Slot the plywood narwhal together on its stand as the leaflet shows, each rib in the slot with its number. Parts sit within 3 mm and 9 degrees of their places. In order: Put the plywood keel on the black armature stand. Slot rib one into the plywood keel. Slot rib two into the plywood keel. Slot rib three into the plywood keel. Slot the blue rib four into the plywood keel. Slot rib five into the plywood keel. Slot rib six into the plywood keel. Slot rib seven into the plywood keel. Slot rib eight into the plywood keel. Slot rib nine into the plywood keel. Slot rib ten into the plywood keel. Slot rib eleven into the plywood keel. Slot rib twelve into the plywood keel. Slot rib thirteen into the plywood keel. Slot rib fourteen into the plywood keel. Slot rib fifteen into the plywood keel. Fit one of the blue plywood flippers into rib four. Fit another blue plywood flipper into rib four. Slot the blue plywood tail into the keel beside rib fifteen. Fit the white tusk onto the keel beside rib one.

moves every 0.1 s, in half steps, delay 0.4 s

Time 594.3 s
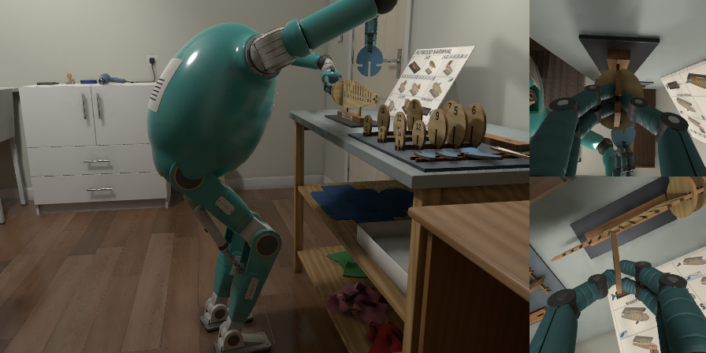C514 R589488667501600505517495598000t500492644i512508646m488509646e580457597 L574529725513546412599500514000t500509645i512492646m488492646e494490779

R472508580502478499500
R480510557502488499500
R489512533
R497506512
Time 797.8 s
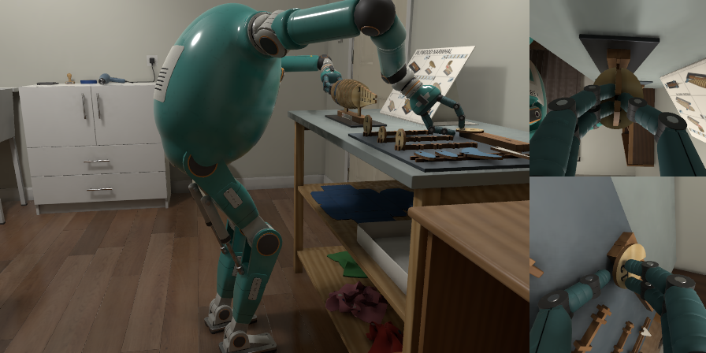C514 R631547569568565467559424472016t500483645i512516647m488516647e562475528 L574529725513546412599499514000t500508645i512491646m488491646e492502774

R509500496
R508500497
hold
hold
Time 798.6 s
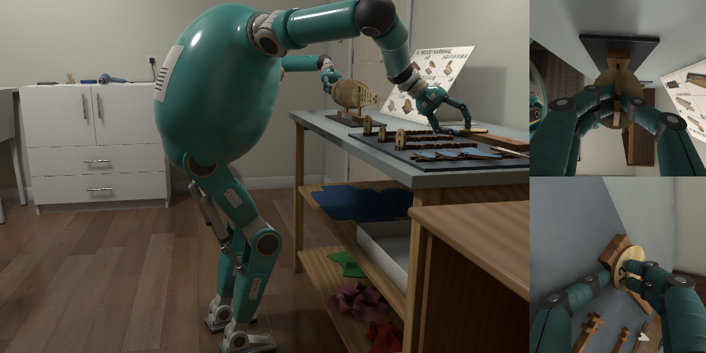C514 R635548567568566467559424472019t500481645i512518647m488517647e562476529 L574529725513546412599499514000t500508645i512491646m488491646e492502774

R503500498
R505500496
R508500497
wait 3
R499500496
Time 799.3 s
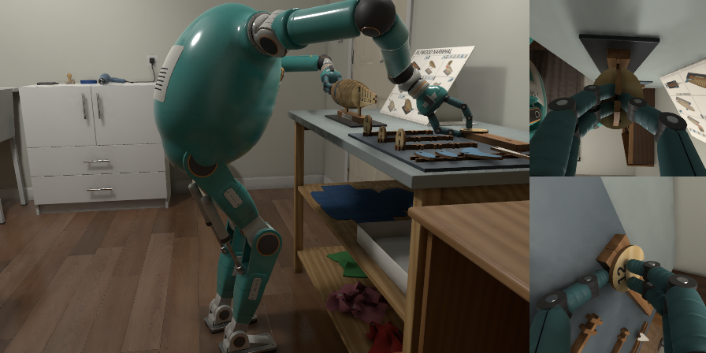C514 R635548567568566467559424472020t500481645i512518647m488518647e562476529 L574529725513546412599499514000t500508645i512491646m488491646e492502774

R499500491
R499500491
R501500494
R503500498
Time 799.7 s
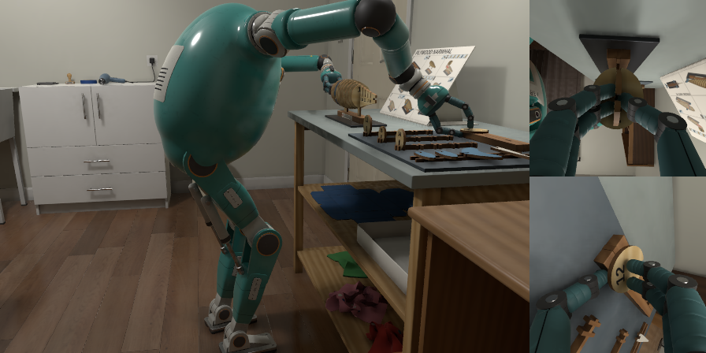C514 R636548567568566467559425472020t500481645i512518647m488518647e562476529 L574529725513546412599499514000t500508645i512491646m488491646e492502774

hold
hold
Rt500504500i500495500m500495500
Ri500494500
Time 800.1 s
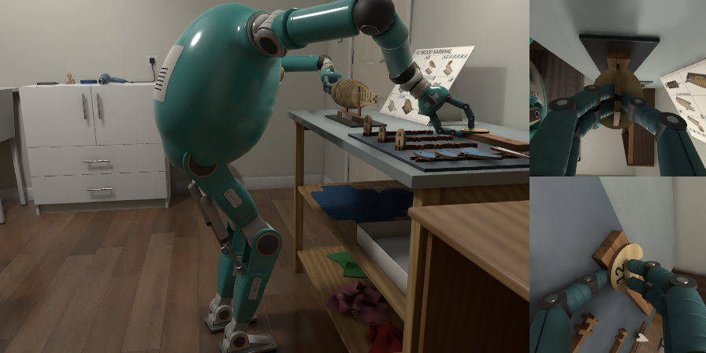C514 R636548565568566467559425472020t500481645i512518647m488518647e561475528 L574529725513546412599499514000t500508645i512491646m488491646e492502774

Rt500505500m500495500
Rt500499500i500494500m500494500
Ri500494500m500495500
Ri500494500m500494500
Rt500505499i500498499m500498499
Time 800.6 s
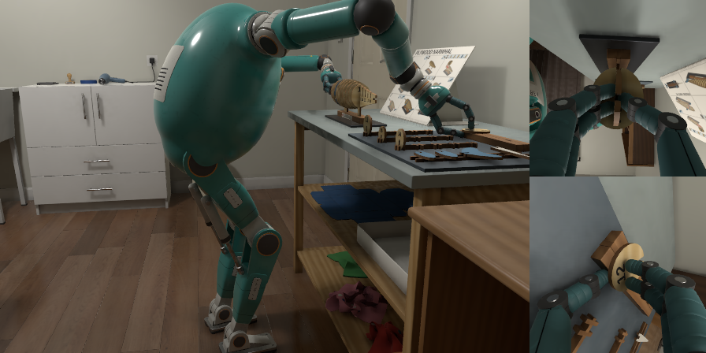C514 R636548565568566467560425472016t500482646i512515647m488515647e561475528 L574529725513546412599499514000t500508645i512491646m488491646e492502774

Rt500509497i500497498m500498498
Rt500510497i500497498m500497498
R500502500i500496498
Ri500494498m500495499
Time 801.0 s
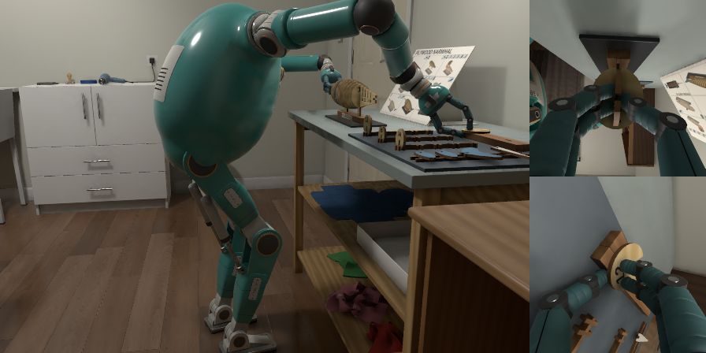C514 R636548565568566467559424472011t500482646i512511647m488510647e561475528 L574529725513546412599499514000t500508645i512491646m488491646e492502774

Rt500509497m500494498
Ri500493497
Rt500510496i500492497m500493497
R503500500
R503496500t500512496i500491497m500492497
R503494500t500513495i500490496m500491496
R502492499
R503490500t500514494i500491496m500491496
R503490500
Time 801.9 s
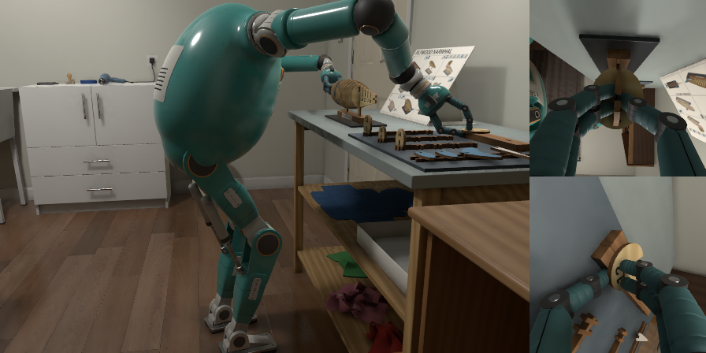C514 R636547565568565467559424473010t500483646i512510647m488510646e561475528 L574529725513546412599499514000t500508645i512491646m488491646e492502774

R504488499t500514494i500490496m500490496
R504486499
R506484498
R505484496500500500500t500510495i500493497m500493497
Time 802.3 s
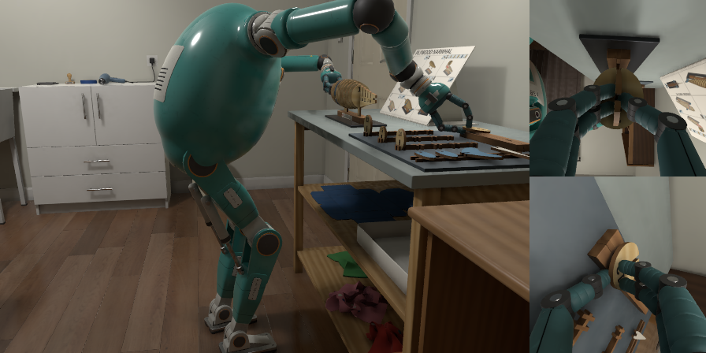C514 R636546565568565467559424473006t500485645i512508646m488508645e561474528 L574529725513546412599499514000t500508645i512491646m488491646e492502774

R506478495t500508497i500495498m500495498
R508478497t500507497
R506486498
R502494499i500493498m500494498
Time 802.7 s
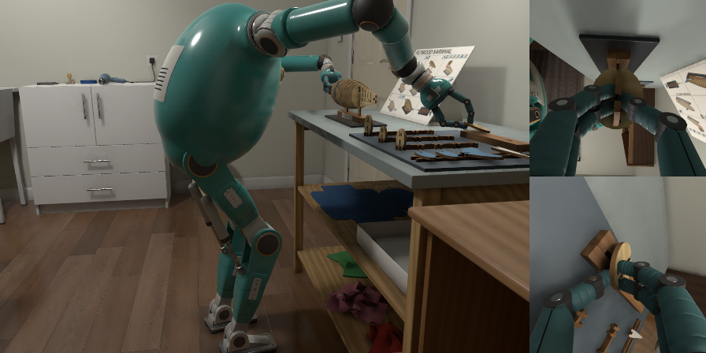C514 R637542565568565467559424472002t500488644i512507646m488507645e560472528 L574529725513546412599499514000t500508645i512491646m488491646e492502774

hold
hold
R498484501
R498468504500498500500
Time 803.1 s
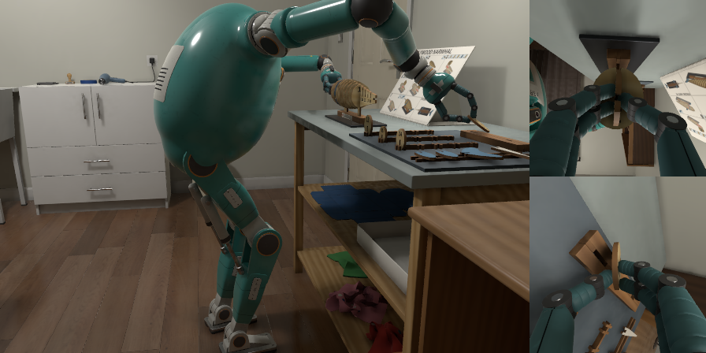C514 R638539564568565467559424472002t500488644i512507646m488507645e559471527 L574529725513546412599499514000t500508645i512491646m488491646e492502774

R492460513497490502500t500507498i500493496m500493497
R483458525493480508500
R476460535489474513500
R471464541488470514500
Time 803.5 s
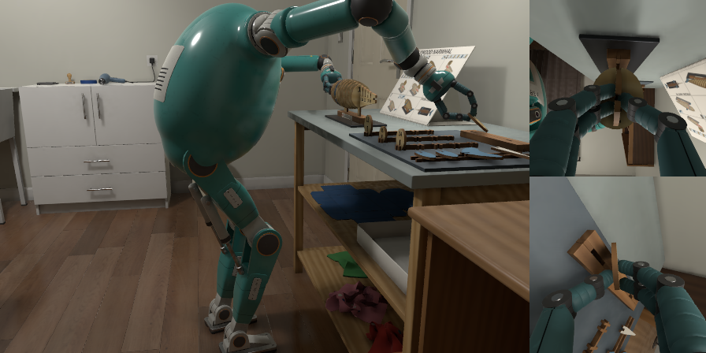C514 R638536564568565467559424473002t500488644i512507646m488507646e559470527 L574529725513546412599499514000t500508645i512491646m488491646e492502774

R470466544488466514500
R471466546489466515500
R471466546489466515500
R471464546488466514500
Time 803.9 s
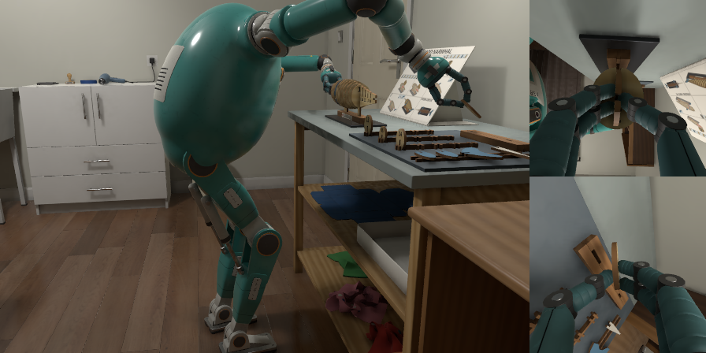C514 R633527572568569475569428490002t500488644i512507646m488507646e556464526 L574529725513546412599499514000t500508645i512491646m488491646e492502774

R470464544488468514500
R470466544488468514500
R471466546488466514500
R471466546486466515500
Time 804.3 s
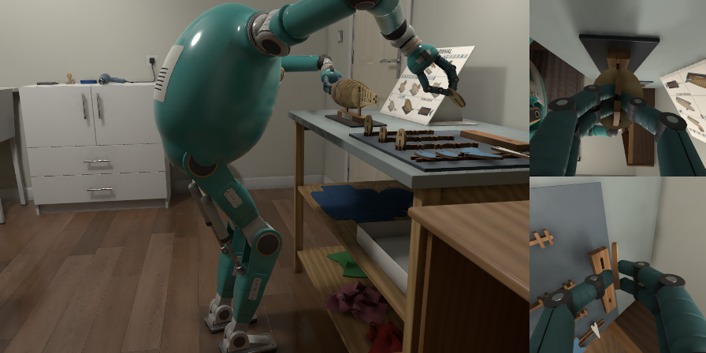C514 R628521581566574485575435511002t500488644i512507646m488507646e554461526 L574529725513546412599499514000t500508645i512491646m488491646e492502774

R471466546487466517500
R471466546489468515500e521498515
R471468546488468514500
R471470546488468514500
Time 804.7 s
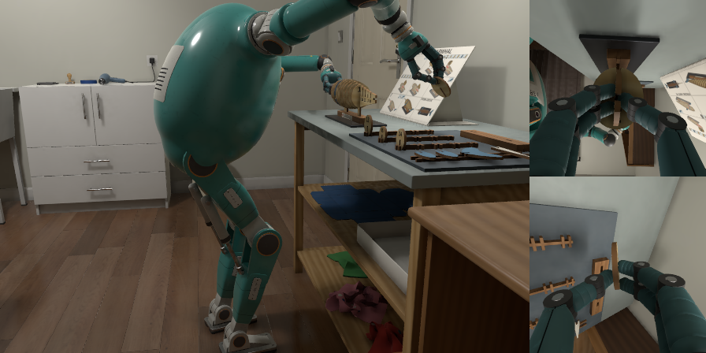C514 R620512592559580494575447539002t500488644i512507646m488507646e555460527 L574529725513546412599499514000t500508645i512491646m488491646e492502774

R470474547489466515500
R470474547488466514500
R469478550488466514500
R468482551488468514500
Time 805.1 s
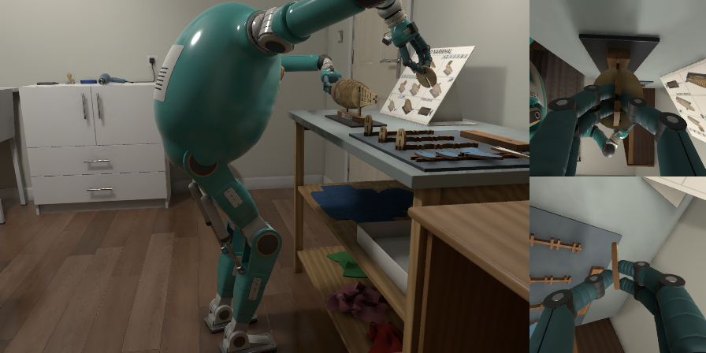C514 R614505602551586500568460561002t500488644i512507646m488507646e561460531 L574529725513546412599499514000t500508645i512491646m488491646e492502774

R468486551488468514500
R468488551489468515500
R468492551487466517500e539502551
R466494552486466515500e537498554
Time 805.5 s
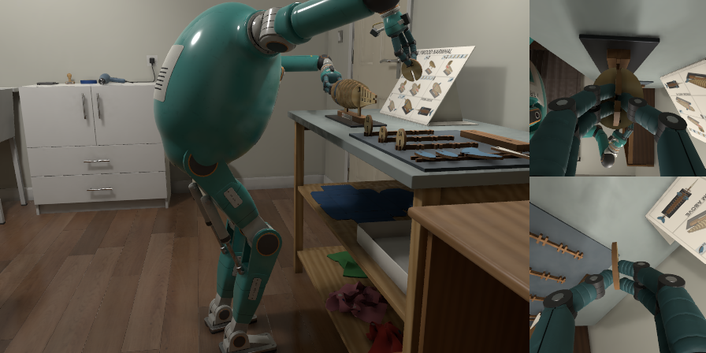C514 R608501611542591504555471578002t500488644i512507646m488507646e567462536 L574529725513546412599499514000t500508645i512491646m488491646e492502774

R464498553488468514500m500492497
R464502553488468514500e531496559
R464500553488466514500e524482557
R464500553489466515500e520478557
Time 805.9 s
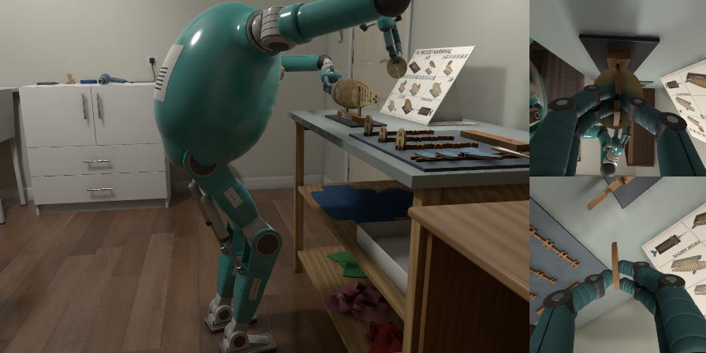C514 R600498622530595504536484592002t500488644i512507646m488507646e576463547 L574529725513546412599499514000t500509645i512491646m488491646e492501774

R463500554489468515500e519480563
R466502555489468513500e515476561
R469512552491472511500e512478558
R475520548493478510500
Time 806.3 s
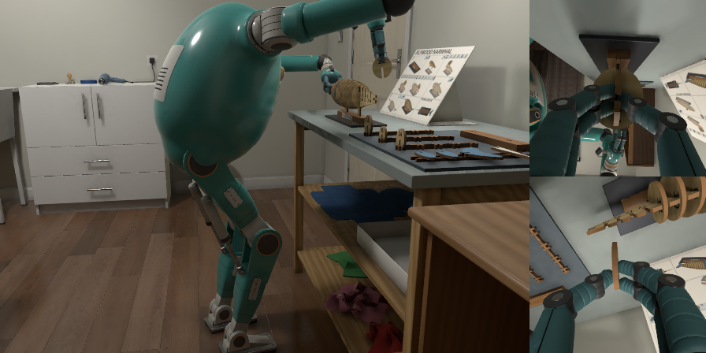C514 R592499634519598501513496599002t500488644i512507646m488507646e582461560 L574529725513546412599499514000t500508645i512492646m488491646e492502774

R484526536496488505500
R494524522
R497514510
R500506503
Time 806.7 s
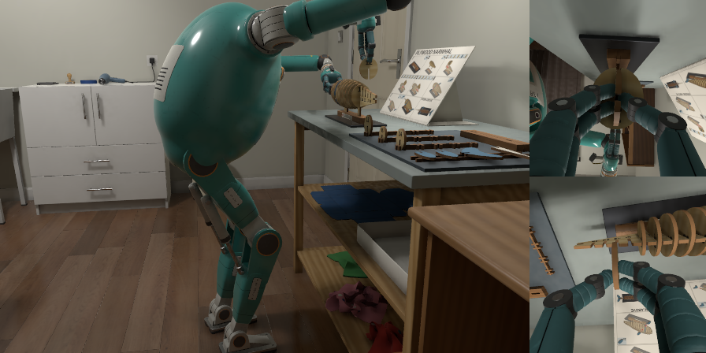C514 R585500645509599497491504600002t500488644i512507646m488507646e586457573 L574529725513546412599499514000t500509645i512492646m488491646e492502774

hold
hold
R502500499506498501500
R502504499511498502500
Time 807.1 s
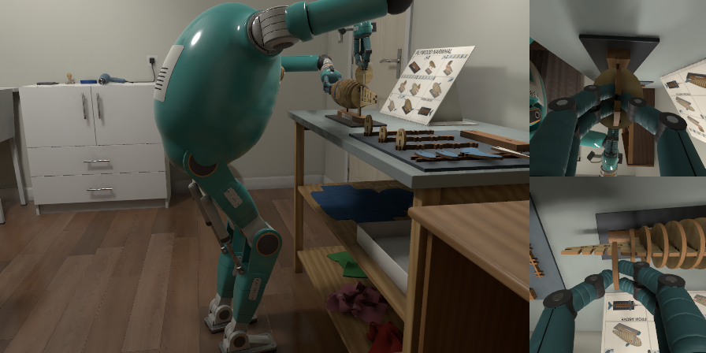C514 R583504650508600496488505599002t500488644i512507646m488507646e587459579 L574529725513546412599499514000t500509645i512492646m488491646e492502774

R502510499
R500514500
R500522500
R500530500
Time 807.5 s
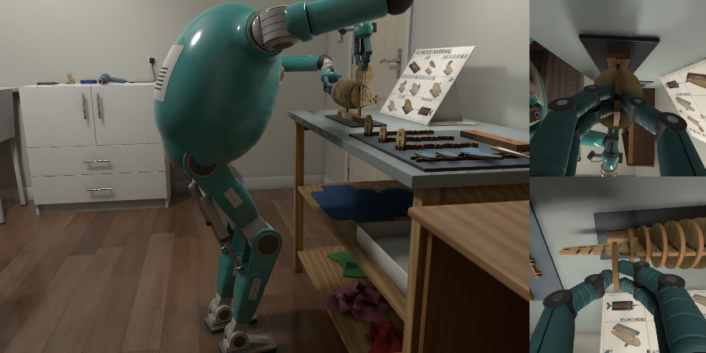C514 R584504650508600499487502599002t500488644i512507646m488507646e587459578 L574529725513546412599499514000t500509645i512492646m488491646e492502774

R500528500
R500524500t500508497i500493497m500491495
Rt500509496i500492497m500490495
R500508500t500511495i500490496m500489494
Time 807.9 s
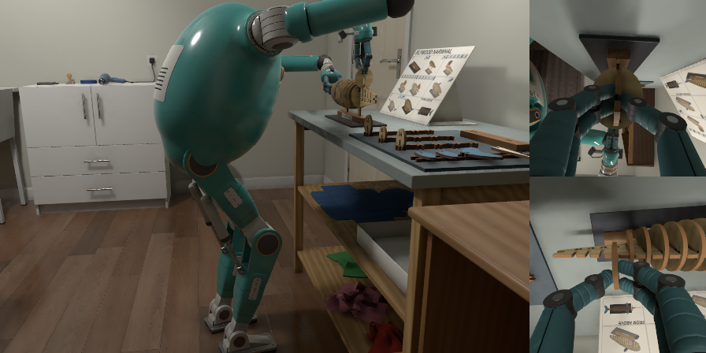C514 R584508650508600501487500599001t500488644i512507646m488507646e587461576 L574529725513546412599499514000t500509645i512492646m488491646e492502774

Rm500489495
hold
Rt500513494i500489495m500488494
R502506499t500517492i500486493m500485492
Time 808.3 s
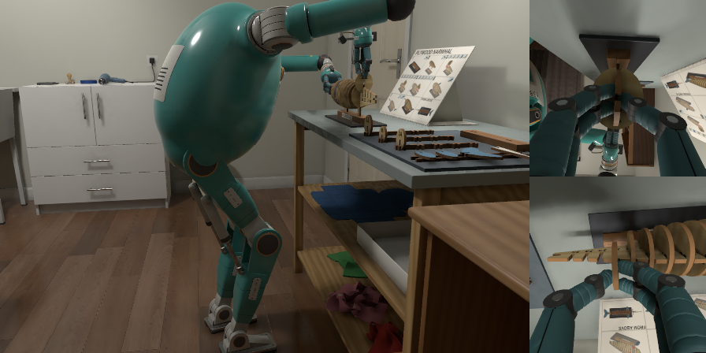C514 R584512650508600501487500599001t500488644i512506645m488506645e588463575 L574529725513546412599499514000t500509645i512492646m488491646e492502774

R502512499t500518491
R502518499i500485493m500484492
R500522500
R500524500
R500524500
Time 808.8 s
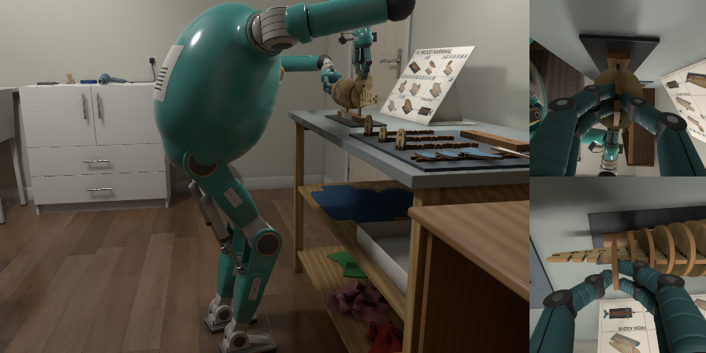C514 R584512650508600501487500599000t500488644i512506645m488506645e588463575 L574529725513546412599499514000t500509645i512492646m488491646e492502774

R502524499
R500522497
hold
hold
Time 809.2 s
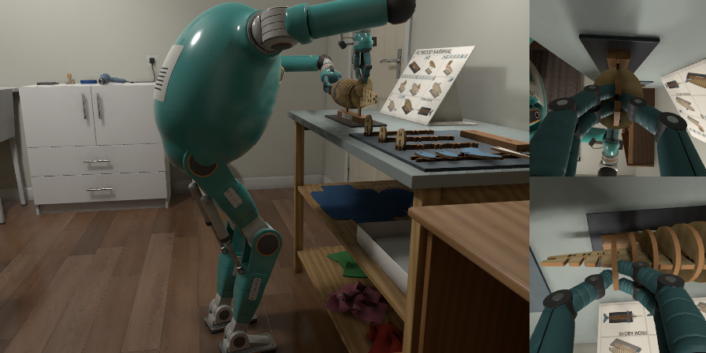C514 R584516650508600501487500599000t500489644i512506645m488506645e588466575 L574529725513546412599499514000t500509645i512491646m488491646e492502774

R502506499
hold
R500500500500500500500
hold
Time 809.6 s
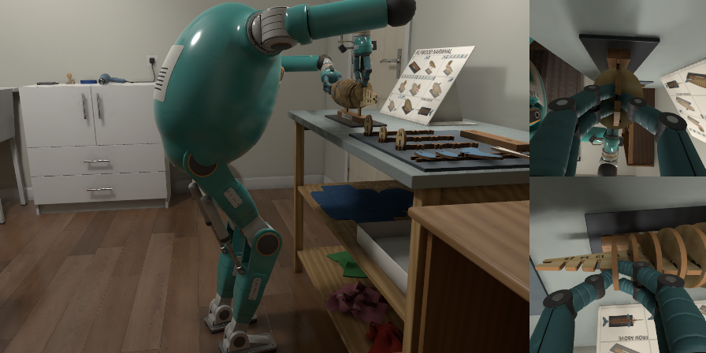C514 R584519650508600501487500599000t500489644i512506645m488506645e588467575 L574529725513546412599499514000t500509645i512491646m488491646e492502774

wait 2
Rt500515493i500487494m500486493
Rt500506498i500495498m500494498
R500498500t500499500i500501500m500501500
R500480500509498506500t500498500i500502500m500502500
R500458500521496512500t500497500i500503500m500503500
R499460506523498511500t500497500i500503500m500503500
R496482515516498508500t500498500i500506500m500505500
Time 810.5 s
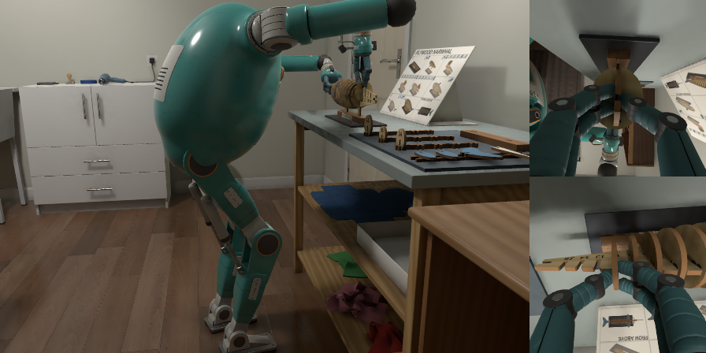C514 R584519650508600501487500599002t500488645i512507646m488507646e588467575 L574529725513546412599499514000t500509645i512491646m488491646e492502774

R495500516509498506500i500506500m500506500
R499508508i500505501m500505501
R500514500t500499501m500504501
R500520500i500502501
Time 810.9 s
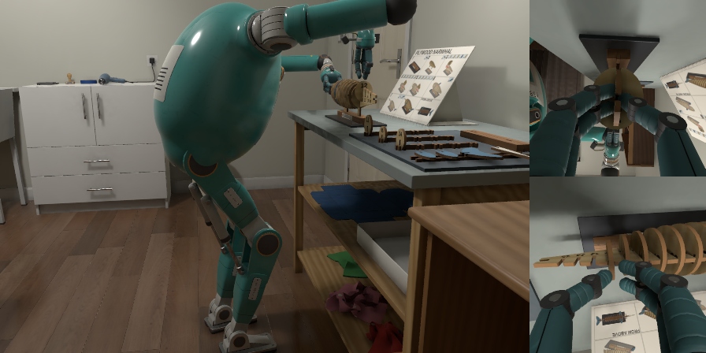C514 R583512651501599514486486598008t500485645i512510646m488509646e587466569 L574529725513546412599499514000t500509645i512492646m488491646e492502774

R500526500i500501500
R500532500t500498501
R500528497t500498501
R500522497t500497501
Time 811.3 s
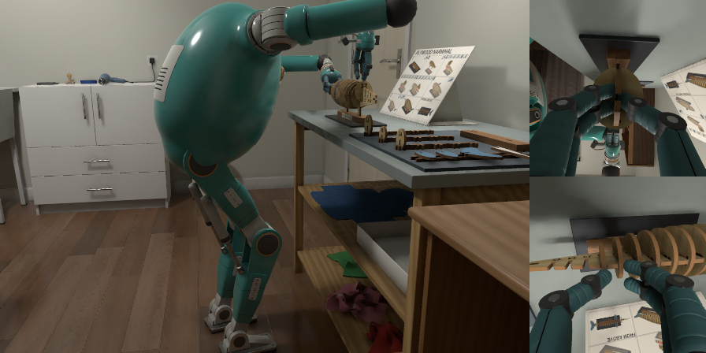C514 R583514653499599517485483597013t500485644i512515647m488515646e587468569 L574529725513546412599499514000t500509645i512492646m488491646e492502774

R500516497
Rt500494503
hold
Rt500492504
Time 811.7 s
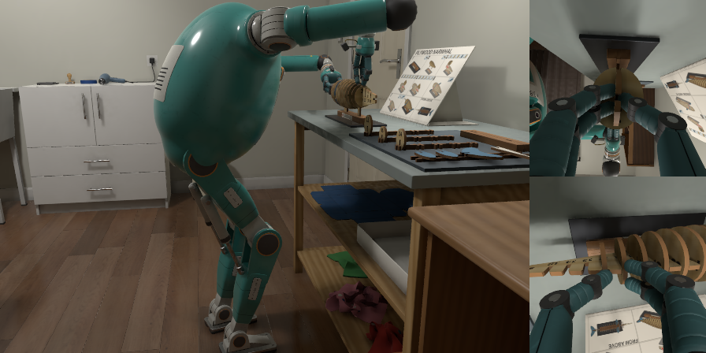C514 R583518652499599517485483597012t500486644i512516646m488515646e587470568 L574529725513546412599499514000t500509645i512492646m488491646e492502774

Rt500490504
R500500497498508501500t500489504
R500484493498518501500t500488505
R498470484500526503500t500489504
R496462474500532503500t500501500
R492474461498536501500t500505498
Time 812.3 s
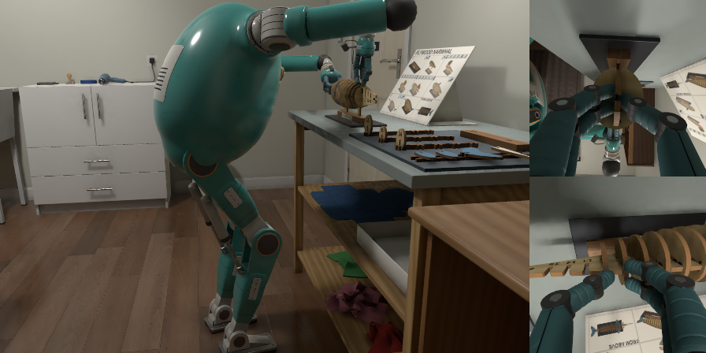C514 R583518652499599517486483598011t500487643i512516646m488515646e587470568 L574529725513546412599499514000t500509645i512492646m488491646e492502774

R492492451498536501500t500506498e480480455
R490508443497536502500e476484446
R490516438498536504500
R488518437498536504500
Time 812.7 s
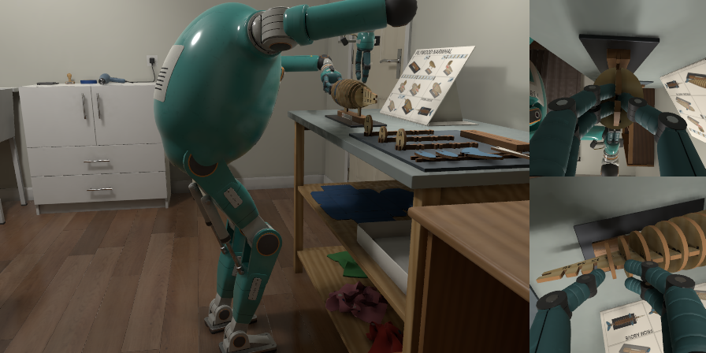C514 R583513649501599516503484599022t500477648i512516646m488515646e586467566 L574529725513546412599499514000t500509645i512491646m488491646e492502774

R491518437498536501500
R491518437498536501500
R488518437497536502500
R488518437498534504500
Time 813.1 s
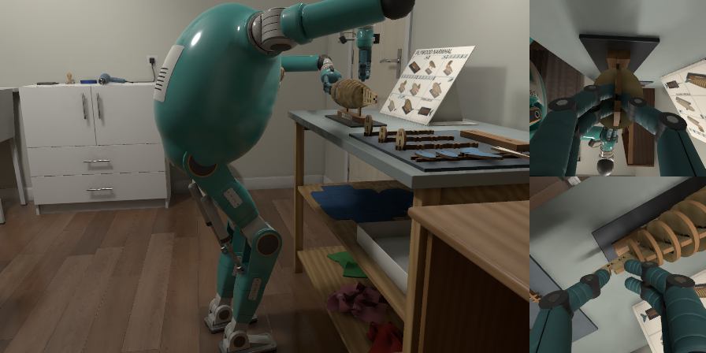C514 R581514637504599514530486594016t500482646i512516646m488515646e581464554 L574529725513546412599499514000t500509645i512491646m488491646e492502774

R490520435498534504500
R490520435497536502500
R490518438498536501500
R490518438498536501500
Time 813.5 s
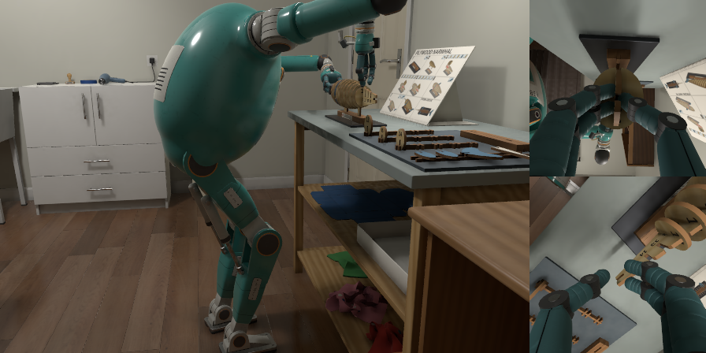C514 R578518621506599511557488581016t500482646i512516646m488515646e569462539 L574529725513546412599499514000t500509645i512491646m488491646e492502774

R490518435497536502500
R492514449500530503500
R495510462500520503500
R495510469498516501500e466474490
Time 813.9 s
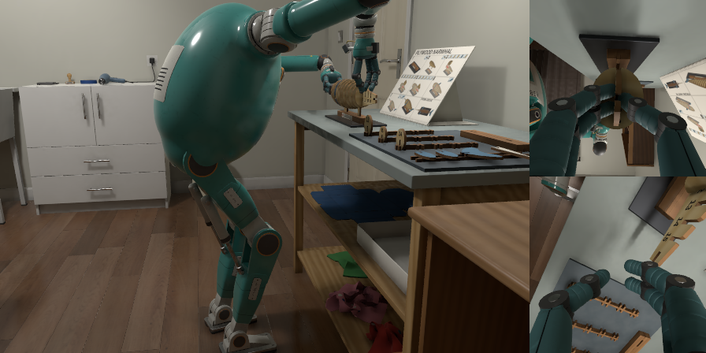C514 R576522607507599508577489563016t500482646i512516646m488515646e556458528 L574529725513546412599499514000t500509645i512491646m488491646e492502774

R496508471498516501500e463460497
R494512465498520501500e451434508
R493516456498524501500e438400528
R490514453497526502500e434372556
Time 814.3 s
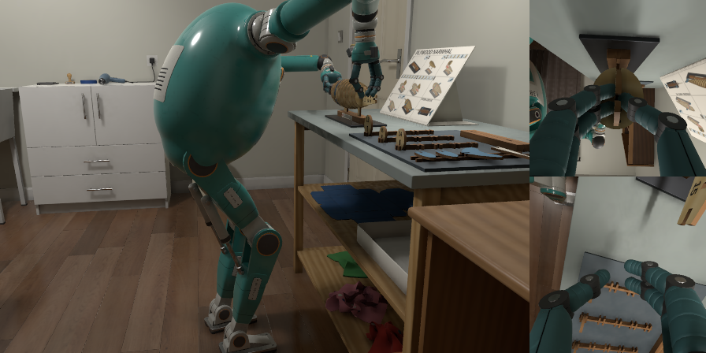C514 R574525598507600506588491548016t500482646i512516646m488515646e548455524 L574529725513546412599499514000t500509645i512491646m488491646e492502774

R491516450497528502500e442364590
R491522447498532501500e457384603
R494522455498524501500e480432574
R498522470e499476533
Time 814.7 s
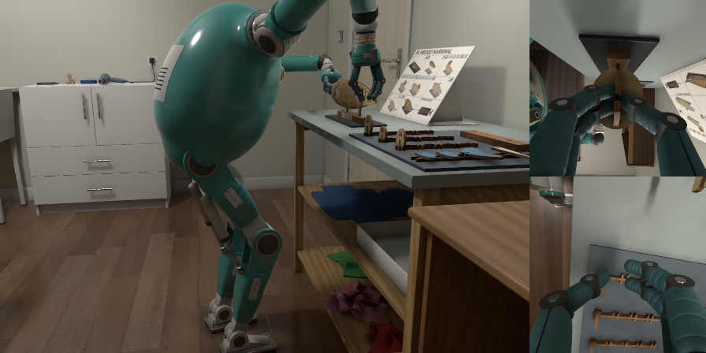C514 R573527591507600504593492535016t500482646i512516646m488515646e538442525 L574529725513546412599499514000t500509645i512492646m488491646e492502774

R499516486e506496508
R501506494
hold
hold
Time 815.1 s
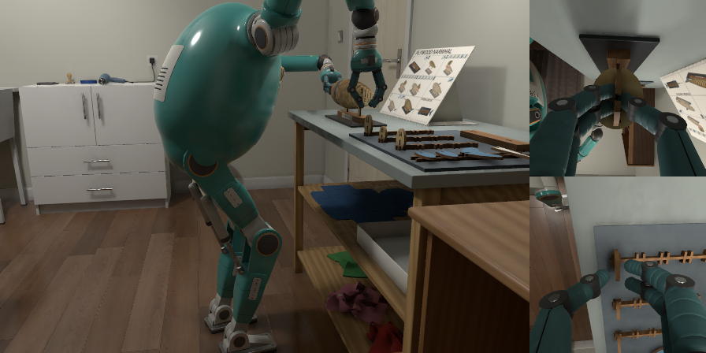C514 R571531580506600501599494515016t500482646i512516646m488515646e529419544 L574529725513546412599499514000t500509645i512492646m488491646e492502774

hold
hold
hold
R499502498
hold
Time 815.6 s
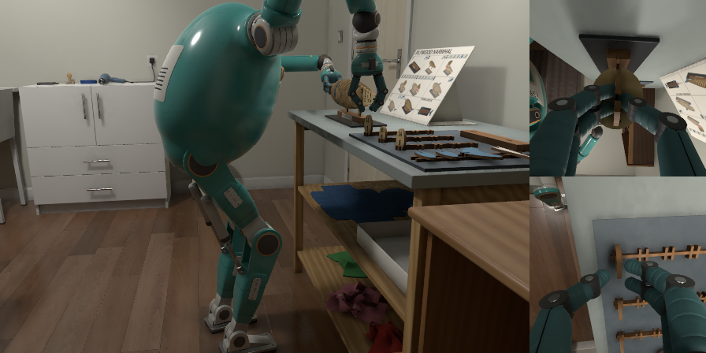C514 R571533578506600501599494515016t500482646i512516646m488515646e530418545 L574529725513546412599499514000t500509645i512492646m488491646e492502774

R498500501
hold
R500500500
R502504499500502500500
R503518500
R503528500502502499500t500502499
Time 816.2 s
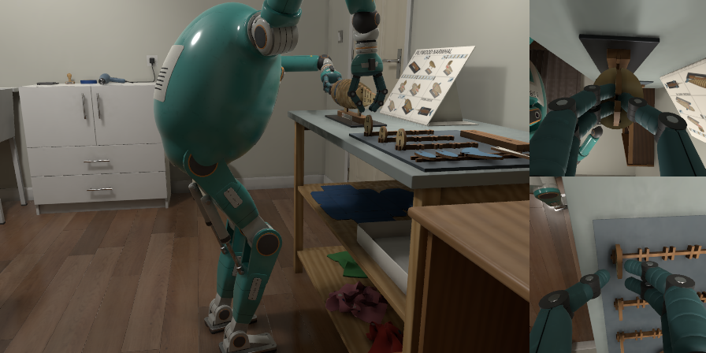C514 R571533578506600501599494515016t500482646i512516646m488515646e530418545 L574529725513546412599499514000t500509645i512492646m488491646e492502774

R503526500t500505498i500497499m500498499e523518491
R501520502t500506500i500495500m500496500e516520481
R500512500e510516483
R499506498t500503501i500496501m500497501e506510488
